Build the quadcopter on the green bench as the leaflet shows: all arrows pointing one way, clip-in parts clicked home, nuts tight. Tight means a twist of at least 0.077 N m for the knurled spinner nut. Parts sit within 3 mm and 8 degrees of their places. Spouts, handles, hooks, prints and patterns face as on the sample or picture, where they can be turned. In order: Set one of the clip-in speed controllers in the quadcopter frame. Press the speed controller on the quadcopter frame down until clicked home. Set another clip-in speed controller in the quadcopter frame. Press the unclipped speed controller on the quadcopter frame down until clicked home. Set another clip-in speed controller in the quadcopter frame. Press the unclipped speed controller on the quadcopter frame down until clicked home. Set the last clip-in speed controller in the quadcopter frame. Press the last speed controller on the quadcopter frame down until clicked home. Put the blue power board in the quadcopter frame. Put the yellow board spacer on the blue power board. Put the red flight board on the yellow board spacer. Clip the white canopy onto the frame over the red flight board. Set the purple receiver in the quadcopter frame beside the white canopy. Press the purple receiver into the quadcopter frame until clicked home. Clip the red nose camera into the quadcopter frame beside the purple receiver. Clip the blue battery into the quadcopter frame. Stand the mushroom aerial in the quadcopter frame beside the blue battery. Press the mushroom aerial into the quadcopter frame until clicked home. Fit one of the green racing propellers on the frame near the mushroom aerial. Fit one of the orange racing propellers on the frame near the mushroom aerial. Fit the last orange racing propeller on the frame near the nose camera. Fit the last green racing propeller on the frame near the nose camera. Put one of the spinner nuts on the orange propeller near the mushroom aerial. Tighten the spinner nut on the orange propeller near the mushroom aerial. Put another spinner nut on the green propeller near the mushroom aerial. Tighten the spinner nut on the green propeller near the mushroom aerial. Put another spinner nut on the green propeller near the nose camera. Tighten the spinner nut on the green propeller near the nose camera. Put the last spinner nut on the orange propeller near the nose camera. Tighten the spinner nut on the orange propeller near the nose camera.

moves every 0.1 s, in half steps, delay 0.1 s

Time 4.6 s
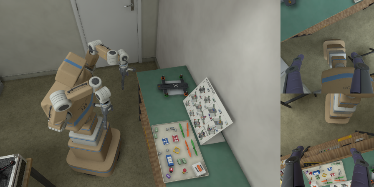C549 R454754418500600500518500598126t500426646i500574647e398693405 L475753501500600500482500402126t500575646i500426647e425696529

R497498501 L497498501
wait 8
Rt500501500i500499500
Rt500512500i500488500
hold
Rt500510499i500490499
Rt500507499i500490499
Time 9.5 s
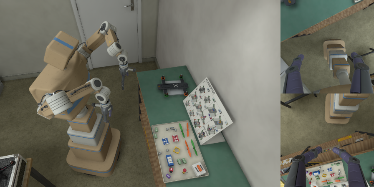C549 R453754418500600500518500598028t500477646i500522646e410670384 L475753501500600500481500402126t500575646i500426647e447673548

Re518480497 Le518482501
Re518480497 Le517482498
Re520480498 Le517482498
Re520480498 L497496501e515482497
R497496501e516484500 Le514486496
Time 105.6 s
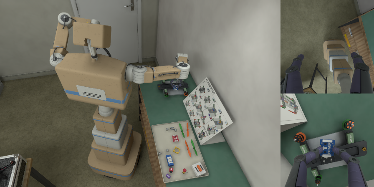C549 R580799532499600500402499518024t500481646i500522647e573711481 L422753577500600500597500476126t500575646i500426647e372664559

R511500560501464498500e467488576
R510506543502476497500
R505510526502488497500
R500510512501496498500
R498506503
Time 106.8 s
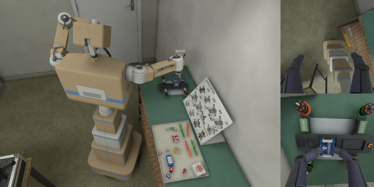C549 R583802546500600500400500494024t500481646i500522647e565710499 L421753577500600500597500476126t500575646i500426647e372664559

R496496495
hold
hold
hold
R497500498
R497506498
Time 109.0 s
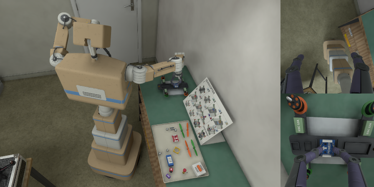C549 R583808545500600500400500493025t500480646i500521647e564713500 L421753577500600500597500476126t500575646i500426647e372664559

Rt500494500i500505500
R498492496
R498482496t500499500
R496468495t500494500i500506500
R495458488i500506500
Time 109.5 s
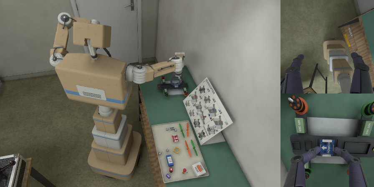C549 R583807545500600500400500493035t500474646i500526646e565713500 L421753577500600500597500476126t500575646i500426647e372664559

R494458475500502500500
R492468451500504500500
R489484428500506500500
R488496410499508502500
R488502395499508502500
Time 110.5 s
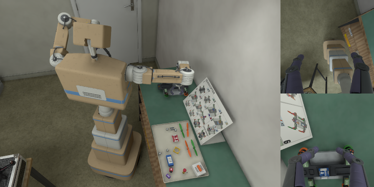C549 R579801508501600500400501506047t500468646i500532646e575706460 L421753577500600500597500476126t500575646i500426647e372664559

R488508391499512502500
R487506388500512500500e478482411
R485504387500512500500e472482409
R486504390500512500500e465482414
R487506388499514502500e460476418
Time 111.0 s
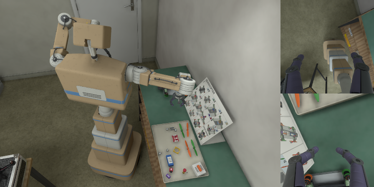C549 R576804479501600500401501517047t500468646i500532646e570702436 L421753577500600500597500476126t500575646i500426647e372664559

R487506388499514502500e456478425
R486504390500512500500
R487504388500512500500
R486504385500512500500
R487504388500512500500e443486443
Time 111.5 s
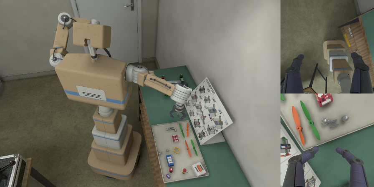C549 R574806450500600500404500528047t500468646i500532646e558695416 L421753577500600500597500476126t500575646i500426647e372664559

R485504387500514500500
R487504388500514500500
R487502388500512500500
R488502391500512500500
R488502395500512500500
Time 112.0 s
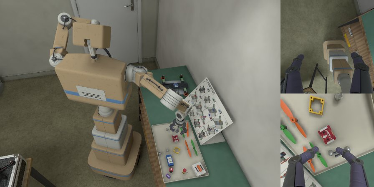C549 R571808421500600500408500539047t500468646i500532646e544692404 L421753577500600500597500476126t500575646i500426647e372664559

R488504402500510500500e467510478
R489506417500508500500
R490510434498506499500
R493514449498504499500
R495514469
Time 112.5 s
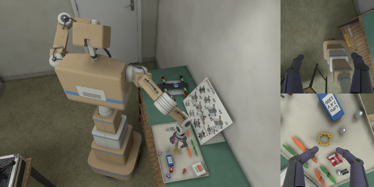C549 R568810397500600500412500547047t500468646i500532646e536694399 L421753577500600500597500476126t500575646i500426647e372664559

R497514485
R499508495
hold
hold
R498496499
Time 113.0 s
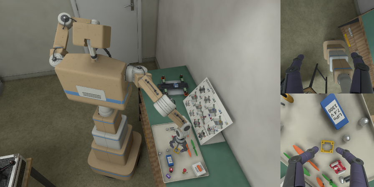C549 R568813393500600500412500547047t500468646i500532646e536697398 L421753577500600500597500476126t500575646i500426647e372664559

hold
hold
hold
R499498502
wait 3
R497508498500508500500
R497518498500512500500
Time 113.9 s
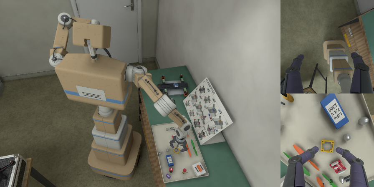C549 R568813393500600500412500547047t500468646i500532646e536697399 L421753577500600500597500476126t500575646i500426647e372664559

R498520499
R498516499
R498508499
R498502499t500505500i500495500
R498500499501502498500
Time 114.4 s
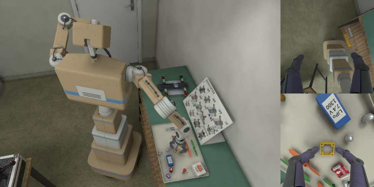C549 R568817393500600500414500552047t500468646i500532646e537701399 L421753577500600500597500476126t500575646i500426647e372664559

Rt500505500
Rt500505500i500496500
R498500499500500500500t500505500i500496500
Rt500505500i500496500
Rt500502499
R497498501t500505498i500492498
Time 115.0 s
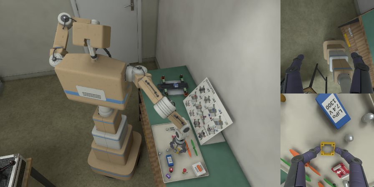C549 R568817393500600500415500553037t500474646i500528647e536701398 L421753577500600500597500476126t500575646i500426647e373664559

R496486502t500506498i500490498
R499470506
R499458525500498500500
R503456550500494500500
R505466577500492500500
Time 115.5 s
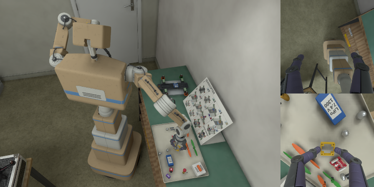C549 R568812397500600500414500552035t500475646i500526646e536696398 L421753577500600500597500476126t500575646i500426647e372664559

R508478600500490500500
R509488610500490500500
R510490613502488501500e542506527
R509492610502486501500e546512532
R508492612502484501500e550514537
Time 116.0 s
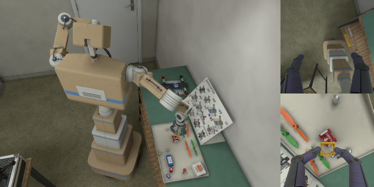C549 R571807423500600500410500543035t500475646i500526646e544692404 L422753577500600500597500476126t500575646i500426647e372664559

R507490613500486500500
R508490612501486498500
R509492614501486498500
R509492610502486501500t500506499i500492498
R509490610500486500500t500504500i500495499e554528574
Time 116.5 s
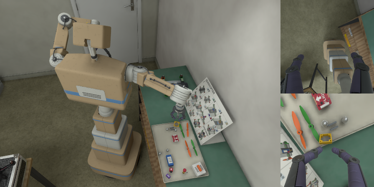C549 R574806454500600500405500531022t500480644i500519645e558696416 L421753577500600500597500476126t500575646i500426647e372664559

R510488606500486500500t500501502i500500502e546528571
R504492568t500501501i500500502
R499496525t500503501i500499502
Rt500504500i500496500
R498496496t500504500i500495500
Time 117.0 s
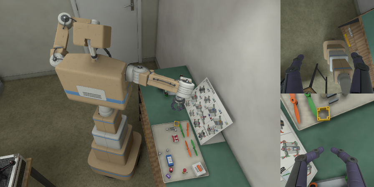C549 R576805472500600500403500524016t500484646i500517647e568700430 L422753577500600500597500476126t500575646i500426647e372664559

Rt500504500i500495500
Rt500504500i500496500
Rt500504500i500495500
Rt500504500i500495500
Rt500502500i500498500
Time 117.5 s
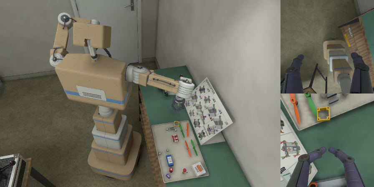C549 R576805472500600500403500524003t500490646i500510647e568700430 L421753577500600500597500476126t500575646i500426647e372664559

R497498494500506500500t500485500i500515500
R496498486501516503500t500478500i500522500
R498498476501532505500
R499498467499550509500t500491500
R498498457500560512500
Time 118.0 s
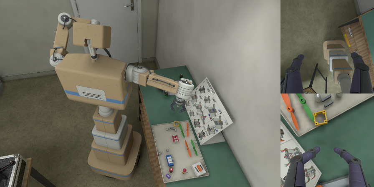C549 R576805468497600500408497540040t500471646i500527647e567700428 L421753577500600500597500476126t500575646i500426647e372664559

R498498448504566514500e476500462
R497498442506566513500e468498451
R497500438508568514500e463500448
R498500441511566513500e461500452
R497500447512564512500e457508451
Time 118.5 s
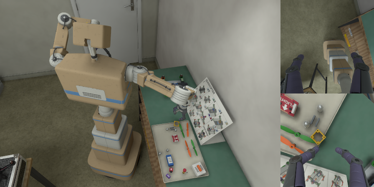C549 R576806455487599510447485584044t500470646i500530647e560699418 L421753577500600500597500476126t500575646i500426647e372664559

R497500454511566509500e454512452
R496504460509566508500e455518455
R495508469509560505500
R495514481506550501500
R496516491504536500500
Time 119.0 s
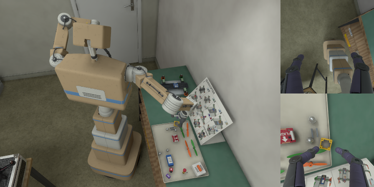C549 R575807445491596526502475597044t500470646i500530647e548702406 L421753577500600500597500476126t500575646i500426647e372664559

R497514498502518501500
R497508501500506500500
hold
hold
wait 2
R497504501
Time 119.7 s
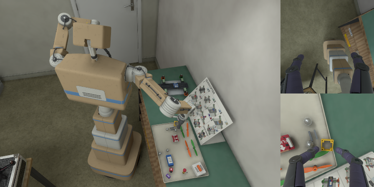C549 R575810445494596527514474595044t500470646i500530647e544706403 L421753577500600500597500476126t500575646i500426647e372664559

R498512503499500502500
R497516505
R497518505497498501500
R496514502
R498510503
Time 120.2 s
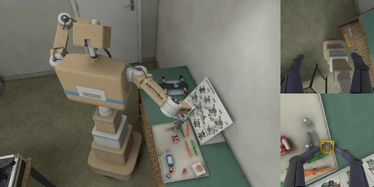C549 R575814446492596526514475596044t500470646i500530647e546708405 L422753577500600500597500476126t500575646i500426647e372664559

R497506501
hold
R498500499
Rt500504500i500495500
hold
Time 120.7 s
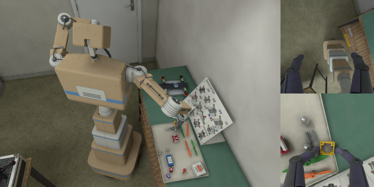C549 R575816446492596526513476596043t500470646i500530647e547709406 L421753577500600500597500476126t500575646i500426647e372664559

Rt500504500i500495500
Rt500499500i500499500
Rt500503500i500495499
Rt500506499i500490498
hold
Rt500506498i500490497
hold
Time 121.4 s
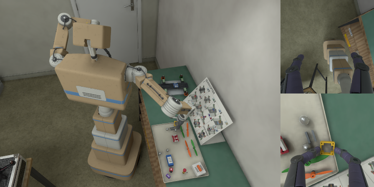C549 R575816446492596526513475596035t500474646i500525647e547709406 L421753577500600500597500476126t500575646i500426647e372664559

hold
R497484498t500506499i500492498
R498470499500498500500
R499462509496490500500
R499462525488478497500
R501474549481464493500
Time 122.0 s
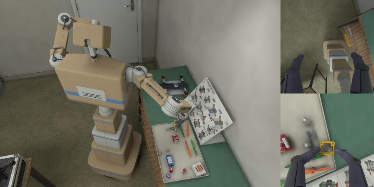C549 R575811447492597524510476597034t500474646i500525646e548706406 L421753577500600500597500476126t500575646i500426647e372664559

R502486571476454490500i500493499
R502494580472452488500e577504590
R502496580472452484500e572510598
R503494569479452485500
R500496556486452489500
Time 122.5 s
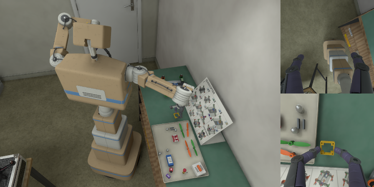C549 R576808464496600500472499596035t500474646i500526647e564704424 L422753577500600500597500476126t500575646i500426647e372664559

R498496538494462494500
R498496522499474497500
R498496511500486500500
hold
hold
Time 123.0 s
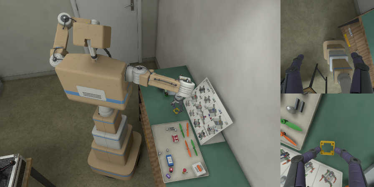C549 R577808473502600494445507583035t500474646i500526647e570705435 L421753577500600500597500476126t500575646i500426647e372664559

hold
R499496513501496498500
R501494531501492498500
R503492553500482500500
R502492571500472500500
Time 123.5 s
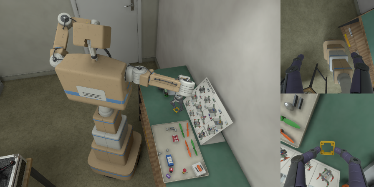C549 R577808476503600494442507581035t500474646i500526647e571705438 L421753577500600500597500476126t500575646i500426647e372664559

R504490591500462500500
R505486603500458500500
R506482608501458498500
R506480608499458497500e504500600
R506478608499458497500e497494600
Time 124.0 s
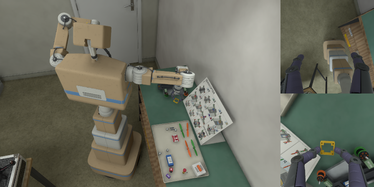C549 R579805501504600495419506558035t500474646i500526647e575707459 L422753577500600500597500476126t500575646i500426647e372664559

R507476606501458498500e490490599
R507474606501458498500
R507474602501458498500
R507480595501456498500
R506488585501458498500
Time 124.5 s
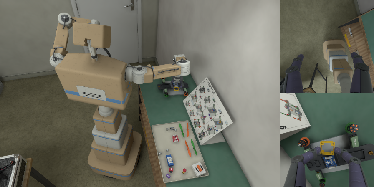C549 R581800529507600497403507524035t500474646i500526647e572705484 L421753577500600500597500476126t500575646i500426647e372664559

R505498566501464498500
R504508549501472498500
R502512529501484498500
R499512513500492500500
R496506502
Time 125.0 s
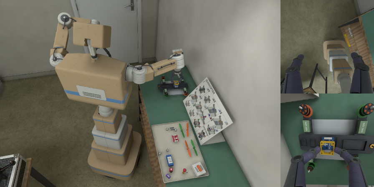C549 R583801546508600499400507495035t500474646i500526647e566706500 L421753577500600500597500476126t500575646i500426647e372664559

hold
hold
R498496496
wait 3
R496496495
hold
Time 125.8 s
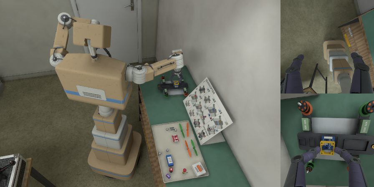C549 R583802546507600499400507494035t500474646i500526647e565707501 L421753577500600500597500476126t500575646i500426647e372664559

hold
hold
R497498498
R497502498
R497506498
R497508498
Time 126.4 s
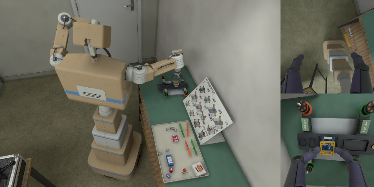C549 R583803546507600499400507494035t500474646i500526647e565707500 L421753577500600500597500476126t500575646i500426647e372664559

R497506498
R497506498
R497506498
R497506498
R497506498
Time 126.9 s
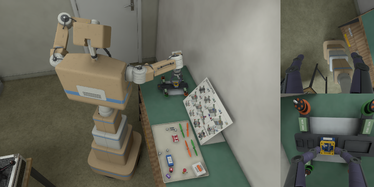C549 R583806546507600499400507494035t500474646i500526647e565709501 L421753577500600500597500476126t500575646i500426647e372664559

R497506498
R497504498
hold
hold
hold
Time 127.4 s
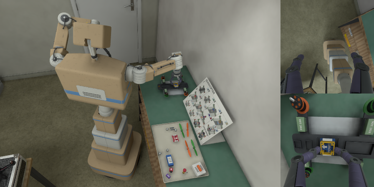C549 R583808546507600499400507494035t500474646i500526647e564710502 L421753577500600500597500476126t500575646i500426647e372664559

R498496499502500504500t500502499i500496499
R498496499502500508500t500501500i500500501
R499494497501498510500t500498500i500502500
R497492498501498510500t500496500i500504500
R497482498t500493500i500506499
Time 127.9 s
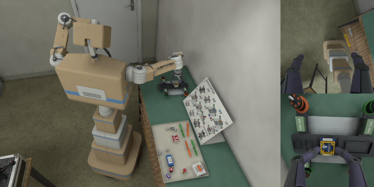C549 R583808546502600500400502493038t500473646i500527647e564710502 L421753577500600500597500476126t500575646i500426647e372664559

R497468494t500496500i500504499
R496458484500504500500t500492500i500509499
R494458471500508500500t500493500i500507500
R490470450500514500500
R488486426498518499500
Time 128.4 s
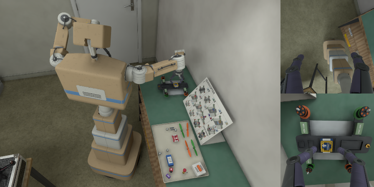C549 R583800543500600501400500497058t500462646i500537647e567706497 L421753577500600500597500476126t500575646i500426647e372664559

R487498404498526499500e531490416
R486502394499532502500e527498407
R483506390501536503500e521504401
R484508386499538502500
R483508388500538500500
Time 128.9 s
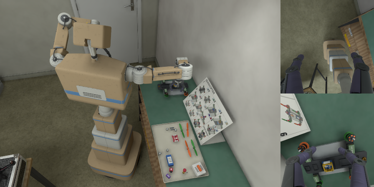C549 R580801517500600500403500524060t500461646i500538647e575705473 L422753577500600500597500476126t500575646i500426647e372664559

R484508389500536500500
R484508386499538502500 L497498498
R485508387499538502500
R485508387499538502500
R485506387500538500500e464502404
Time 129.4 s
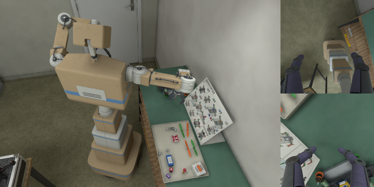C549 R576804488500600500417500555060t500461646i500538647e573705445 L421753577500600500597500476126t500575646i500426647e372664559

R484506389500536500500
R483506390500536500500
R484504386500538500500
R485502387500538500500e439490418
R484502389500536500500e435494425
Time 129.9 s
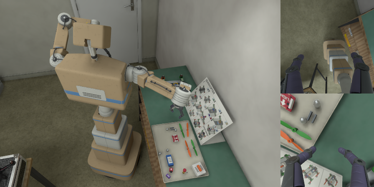C549 R573806459500600500440500580060t500461646i500538647e561703419 L421753577500600500597500476126t500575646i500426647e372664559

R484504389500538500500e434492435
R485504391500538500500e435490445
R486502394500536500500e437488453
R487502404500532500500e455482471
R489502412500528500500e473470486
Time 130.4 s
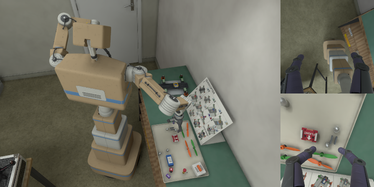C549 R570807430500600500470500595060t500461646i500538647e543701402 L421753577500600500597500476126t500575646i500426647e372664559

R491508432498522499500e492474498
R492512447498516499500e497486498
R494514466500508500500e505496503
R496514484e509500505
R497508494e507502504
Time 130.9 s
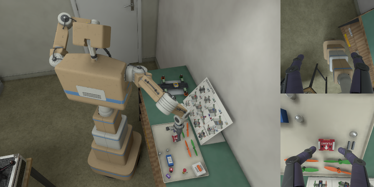C549 R568811416500600500484500599060t500461646i500538647e539695400 L421753577500600500597500476126t500575646i500426647e372664559

Re503500502
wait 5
R498498499
hold
hold
hold
R498508499
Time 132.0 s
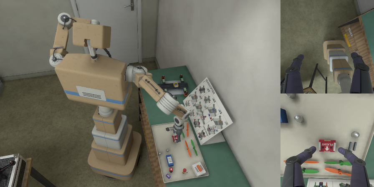C549 R568811416500600500484500599060t500461646i500538647e540696401 L421753577500600500597500476126t500575646i500426647e372664559

R498520499
R498522499
R498516499t500505500i500495500
R497508501
Rt500505500i500495500
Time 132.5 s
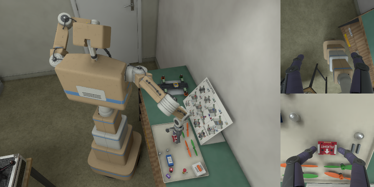C549 R568816416500600500484500599056t500464646i500536647e541699401 L421753577500600500597500476126t500575646i500426647e372664559

Rt500505500i500495500
Rt500505500i500495500
Rt500502500i500495499
Rt500505499i500490498
R498494499t500506498i500489497
R498484499t500508498i500489498
